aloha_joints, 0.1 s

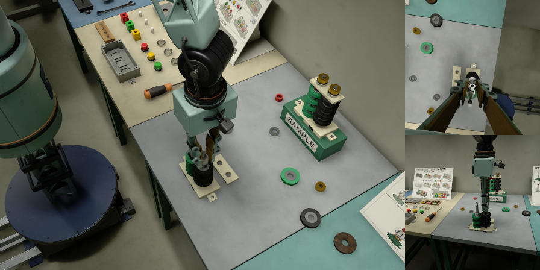R joints 54 42 117 -1 22 -144, 425 -550 153, -1 0 -100, -100 0 1, 25. Torso joints 227. Camera 159 -1014 970, 29 52 -81, 87 -49 0
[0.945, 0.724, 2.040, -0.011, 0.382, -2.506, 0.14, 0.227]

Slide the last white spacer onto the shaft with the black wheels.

[0.947, 0.750, 2.046, -0.006, 0.345, -2.512, 0.09, 0.227]
